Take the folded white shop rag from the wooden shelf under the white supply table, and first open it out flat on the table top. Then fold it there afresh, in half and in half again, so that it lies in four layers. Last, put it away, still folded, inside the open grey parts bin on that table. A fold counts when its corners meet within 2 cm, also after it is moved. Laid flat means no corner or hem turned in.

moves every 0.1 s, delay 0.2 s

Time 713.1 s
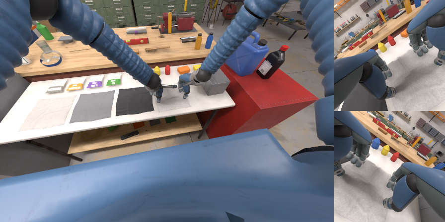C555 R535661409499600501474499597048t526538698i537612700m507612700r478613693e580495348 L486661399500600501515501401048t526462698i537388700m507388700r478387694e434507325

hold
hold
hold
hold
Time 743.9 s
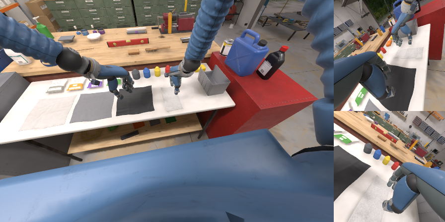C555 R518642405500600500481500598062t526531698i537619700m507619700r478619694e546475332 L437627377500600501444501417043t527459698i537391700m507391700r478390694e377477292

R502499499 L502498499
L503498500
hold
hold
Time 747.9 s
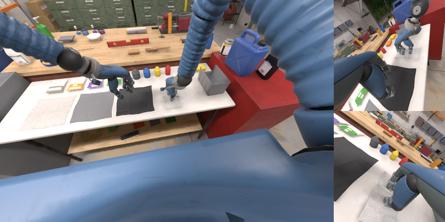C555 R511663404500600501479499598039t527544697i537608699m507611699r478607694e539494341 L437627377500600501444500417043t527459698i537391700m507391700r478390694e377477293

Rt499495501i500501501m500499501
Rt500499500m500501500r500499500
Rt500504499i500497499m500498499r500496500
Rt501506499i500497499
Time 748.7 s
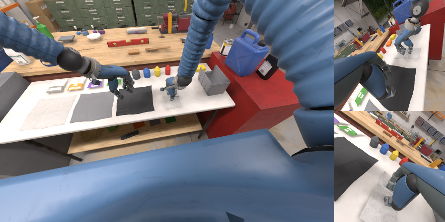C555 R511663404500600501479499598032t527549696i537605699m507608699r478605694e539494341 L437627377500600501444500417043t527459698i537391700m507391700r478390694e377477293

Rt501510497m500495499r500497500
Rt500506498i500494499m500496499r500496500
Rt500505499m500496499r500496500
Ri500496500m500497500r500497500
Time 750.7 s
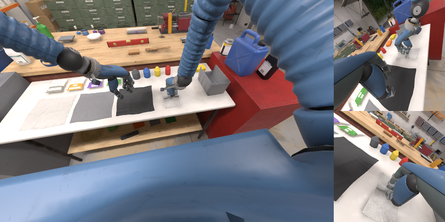C555 R511663404500600501479499598000t528568693i537593698m507592697r478593694e539494342 L437627377500600501444500417043t527459698i537391700m507391700r478390694e377477293

Rr500499500
Rt501510497m500499500
Ri499489497
hold
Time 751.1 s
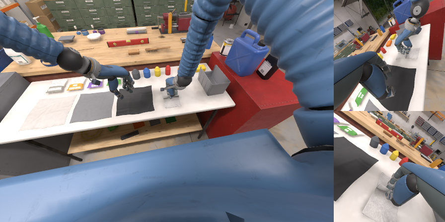C555 R511663404500600501479499598000t528568693i537593698m507591697r478592694e539494342 L437627377500600501444500417043t527459698i537391700m507391700r478390694e377477293

R501497499t501511497m500499500r500499500
R502494499t501511496m500498500
R502489499t501512496i500488496r500498500
R501483499i500487496m500498500
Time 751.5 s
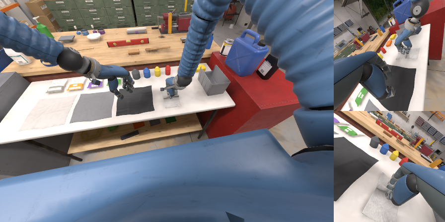C555 R511663404500600501479499598000t528569694i536593699m507590697r478591694e539494341 L437627377500600501444500417043t527459698i537391700m507391700r478390694e377477293

R500478501t501512496
R500474503i500486496r500499500
R500470509t501513496m500498500r500499500
R499466514500500500500t501513495
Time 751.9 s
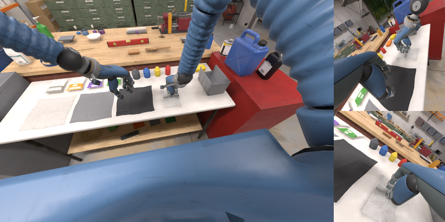C555 R511658404500600501479499598000t528569694i537593699m507589697r478590694e539490339 L437627377500600501444500417043t527459698i537391700m507391700r478390694e377477292

R498463520t501514495i499486495m500498499r500498500
R497462522i499485495m500498499
R497463524
R497465526
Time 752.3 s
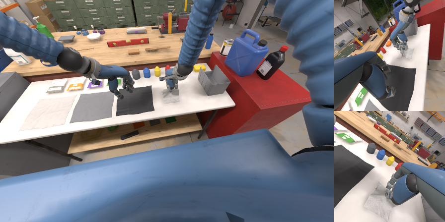C555 R510647409500600501479499598000t528569695i537593700m507587697r478588694e539483335 L437627377500600500444500417043t527459698i537391700m507391700r478390694e377477292

R497469529504500501500t501515495
R496474532509500502500i499485495
R496481534514501503500
R496487536517501503500t501515494m501498499r500499500
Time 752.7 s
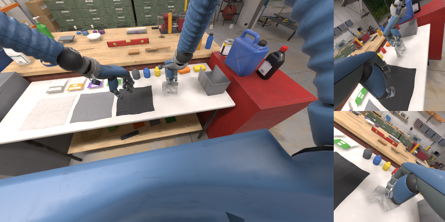C555 R509636418499600502479498598000t528569695i537593700m507587697r478587694e539477331 L437627377500600501444500417043t527459698i537391700m507391700r478390694e378477292

R496492537517501503500i499483494
R496494537517501504500
R496495534515501504500m500497499
R497496528513501503500
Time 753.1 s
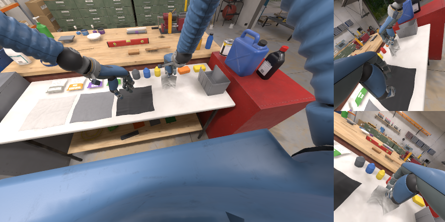C555 R507632431497598520480480596000t528569695i537593700m508587697r478586694e540479333 L437627377500600501444501417043t527459698i537391700m507391700r478390694e377477292

R498497519510501502500
hold
R500498503
R501498500
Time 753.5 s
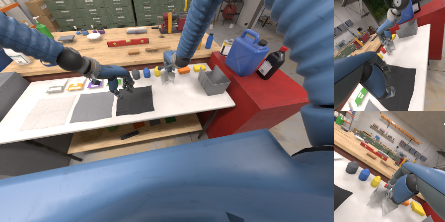C555 R505631441494594533482466592000t528569695i537593700m507587697r478586694e541485337 L437627377500600501444500417043t527459698i537391700m507391700r478390694e377477292

hold
hold
hold
hold
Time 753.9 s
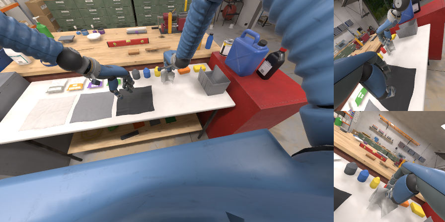C555 R505631442494594534483465592000t528569695i537593700m507587697r478586694e540486338 L437627377500600501444501417043t527459698i537391700m507391700r478390694e377477292

hold
hold
hold
hold
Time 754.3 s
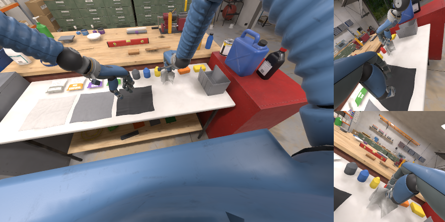C555 R505631442494594534483465592000t528569695i537593700m507587697r478586694e540486338 L437627377500600501444500417043t527459698i537391700m507391700r478390694e377477292

hold
hold
hold
R501498498499500500500
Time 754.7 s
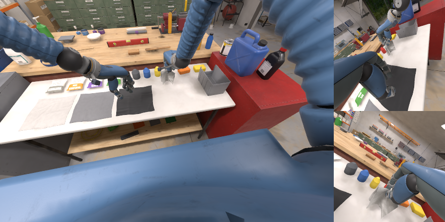C555 R505631442494594534483465592000t528569695i537593700m507587697r478586694e540486338 L437627377500600501444500417043t527459698i537391700m507391700r478390694e377477292

R503498490498500500500
R505498479496500500500
R509499463494500499500
R511499451492500498500e506482490
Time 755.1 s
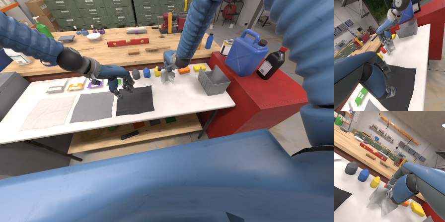C555 R506631440494594533483466593000t528569695i537593700m507587697r478586694e540486337 L437627377500600501444500417043t527459698i537391700m507391700r478390694e377477292

R513498443491499498500e506479488
R513499440489499498500e505478486
R514499440489500498500e503479485
R513500440488500498500e502480484
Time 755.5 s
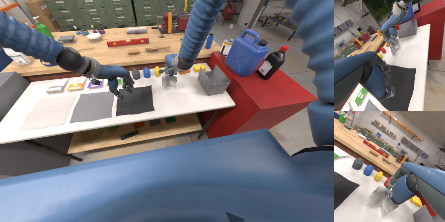C555 R509631424495597526482474595000t528569695i537593700m507587697r478586694e542479333 L437627377500600500444500417043t527459698i537391700m507391700r478390694e377477292

R513500439488500498500e502480484
R513500439488500498500
R514500439488500498500
R513501443488500498500
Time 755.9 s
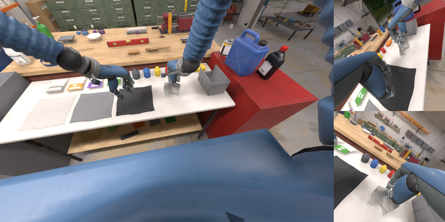C555 R513631404497599514482485597000t528569695i537593700m507587697r478586693e543470327 L437627377500600500444500417043t527459698i537391700m507391700r478390694e378477292

R509506463487499497500
R504512487486499497500
R499516512485500497500
R496517527485500497500
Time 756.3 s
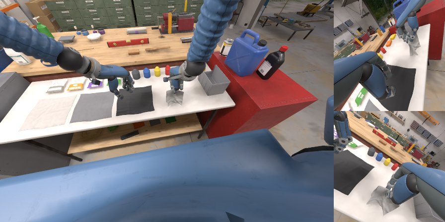C555 R517633388500600502481498598000t528569695i537593700m507587697r478586693e544464323 L437627377500600501444500417043t527459698i537391700m507391700r478390694e377477293

R494515536485500497500
R493513540485500497500
R492512542485500497500
R492513543485500497500
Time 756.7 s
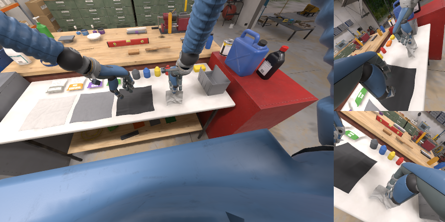C555 R516639395503598483481517597000t528569695i537593700m507587697r478586693e540470325 L437627377500600501444500417043t527459698i537391700m507391700r478390694e377477293

R492516543486500497500
R492519542487500497500
R493521539491500498500
R494522536494500498500
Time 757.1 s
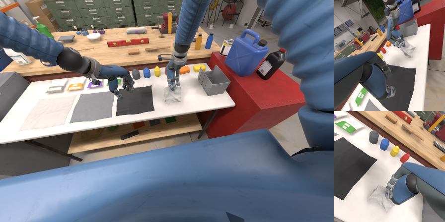C555 R513644408507592463482538591000t528569695i537593700m507587697r478586693e533484333 L437627377500600501444501417043t527459698i537391700m507391700r478390694e377477292

R495522533498500499500
R495522530500500500500
R495522527501501500500
R497521524
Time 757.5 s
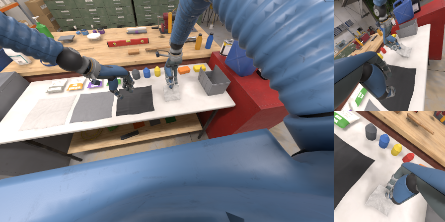C555 R511651420509588453483548586000t528569695i537593700m507587697r478586693e531503342 L437627377500600501444501417043t527459698i537391700m507391700r478390694e377477292

R498519520
R498516517i499484495m500498499
R499510512503500501500t500509497i499487496m500499500r500501500
R500503508504500501500t499496500i500496498m500504501r500506500
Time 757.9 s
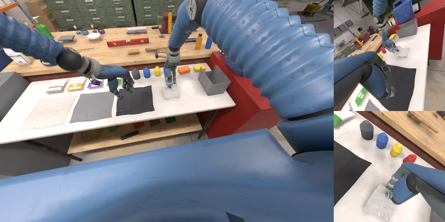C555 R509658428510587452484548586000t528569695i537593700m507587697r478586693e531517346 L437627377500600501444501417043t527459698i537391700m507391700r478390694e377477292

R500498506504500501500t498488502i500501499m500507502r500509500
R500496505504500501500t499487503m500507502
R500496504503500501500t499485502i500507500m500507501r500507500
R500497505503500501500t500492501i500505501
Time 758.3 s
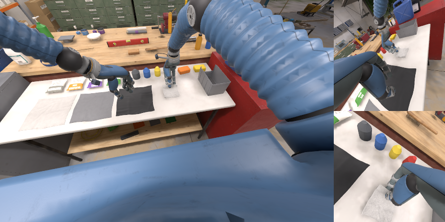C555 R508660432509589455483546587004t527562696i537592699m507592699r478593693e532521347 L437627377500600501444501417043t527459698i537391700m507391700r478390694e377476292

R500497505503500501500t500493500i500507501m500506500r500506500
R500496505t500498500i500503500
R500496504503500501500t500495500i500506500m500506500r500506500
R500495504503500501500
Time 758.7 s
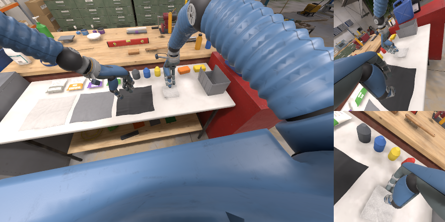C555 R508659434508590458483543589021t526551698i537598700m507598699r478599693e532520347 L437627377500600501444500417043t527459698i537391700m507391700r478390694e377476292

R501492504505500501500m500503500
R501488504507500501500
R501480503511500502500
R503475499515500503500t500496500i500503500m500504500r500504500
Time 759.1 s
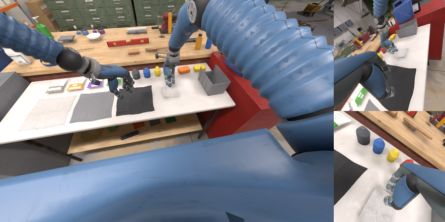C555 R507658436507592462482539590032t526546698i537604700m507604700r478605693e532519347 L437627377500600501444500417043t527459698i537391700m507391700r478390694e377476292

R509471488517500503500t500494500i500505500m500505500r500505500
R515471476517500503500t500498500i500501500m500502500r500502500
R521472464516500503500t500492500i500508500m500507500r500507500
R525473457515500503500t501498500i500502500m500502500r500502500
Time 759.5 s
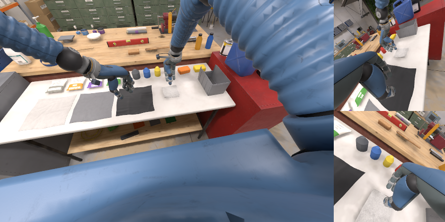C555 R509651436505598479481522596040t526542698i537608700m507608700r478609693e532505343 L437627377500600500444500417043t527459698i537391700m507391700r478390694e378476292

R524477459512500503500t501491500i500509500m500508500r500508500
R520482465508500503500 L501499499500500500500
R513490477503500502500t500495500m500505500r500505500
hold
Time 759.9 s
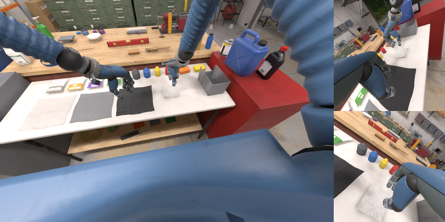C555 R515642425501600499481501598052t527536698i537614700m507614700r478614694e540485337 L437627377500600500444500417043t527459698i537391700m507391700r478390694e377477292

R503499497
hold
L501498499
hold
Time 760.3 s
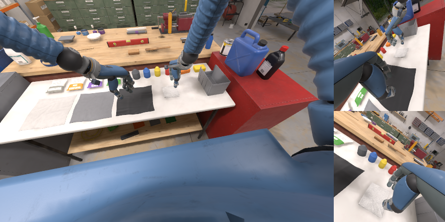C555 R517641421500600501481499598058t527533698i537617700m507617700r478618694e546480336 L437627377500600500444500417043t527459698i537391700m507391700r478390694e377477292

hold
R504507496i500499500
R507517494501500500500t500502500r500499500
R512531490t500501500i500498500m500499500
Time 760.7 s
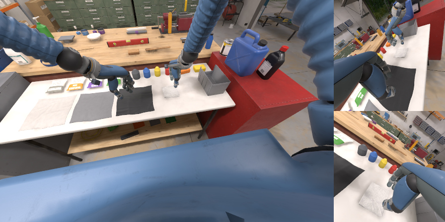C555 R517641421500600500481500598058t527533698i537617700m507617700r478618694e546480336 L437627377500600500444500417043t527459698i537391700m507391700r478390694e377477292

R515540488
R514541488501500501500r500499500
R511536491m500499500e514533521
R506526494e509527516
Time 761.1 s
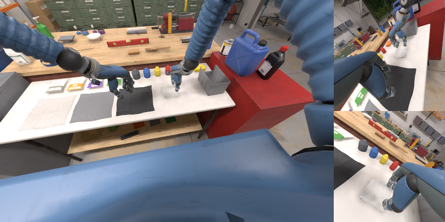C555 R521651418500600501481499598056t527534698i537615700m507616700r478617694e548485340 L437627377500600500444500417043t527459698i537391700m507391700r478390694e377477292

R503517497e503522511
R501509498e500515507
Re498510504
hold
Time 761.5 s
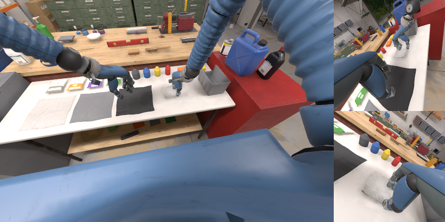C555 R523660417499600502481498598055t527534698i537615700m507615700r478616694e552493345 L437627377500600500444500417043t527459698i537391700m507391700r478390694e377477292

hold
R501503499
R501506500
R501506500
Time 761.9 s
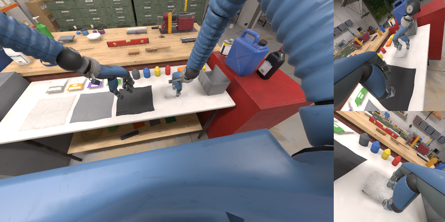C555 R523661417499600502481498598055t527534698i537615700m507615700r478616694e552494345 L437627377500600500444500417043t527459698i537391700m507391700r478390694e377477292

hold
hold
hold
Ri500501500
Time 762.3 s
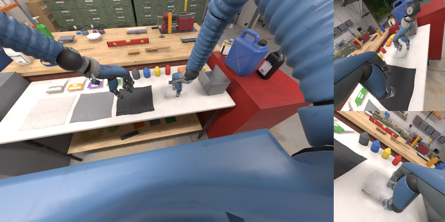C555 R523662417499600502481498598055t527534698i537615700m507615699r478616694e552496346 L437627377500600500444500417043t527459698i537391700m507391700r478390694e377477292

Rt500503500i500498500m500498500r500497500
R500500500t500505499i500497499m500499500r500493500
R500500501t501511499i500493499m500498500
R500500502t501518496i500489498m500495499
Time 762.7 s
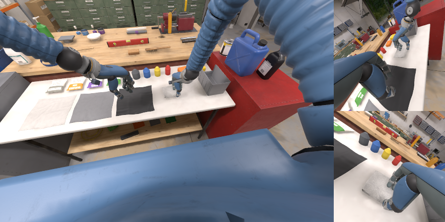C555 R523662417499600502481498598053t527535698i537614700m507614699r478615694e552496346 L437627377500600500444500417043t527459698i537391700m507391700r478390694e377477292

R500499502t501521496i500488498m500494499r500498500
R500499502t501518496i500489498m500493499r500497500
R500499502501500500500i500492498m500494499r500495500
R500499503t500507499i500494499m500494500r500494500
